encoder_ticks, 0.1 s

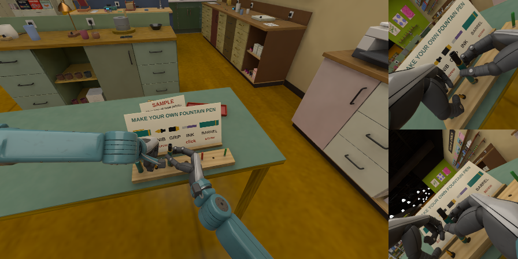R joints 4 2 -35 103 125 15 -36, 491 36 87, 51 86 -1, 86 -51 2, 10, tips 17 36 125, 22 62 127, 5 60 129. L joints 94 34 -108 115 41 -67 87, 490 97 57, 0 0 -100, -99 16 0, 12, tips 18 -28 106, 17 -66 108, 6 -44 74. Torso joints 319. Base. Head -6 43. Camera 147 -8 520, 73 -7 -68, -10 -99 0
2095,2074,1655,3216,3467,2222,1633,10,17,36,125,22,62,127,5,60,129,3120,2436,817,3352,2511,1291,3039,12,18,-28,106,17,-66,108,6,-44,74,319,0,0,2048,1982,2538

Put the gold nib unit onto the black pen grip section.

2100,2081,1648,3219,3469,2231,1625,0,16,50,120,21,56,125,5,52,126,3112,2434,815,3347,2503,1294,3041,12,18,-29,106,17,-66,108,6,-44,74,319,0,0,2048,1983,2538
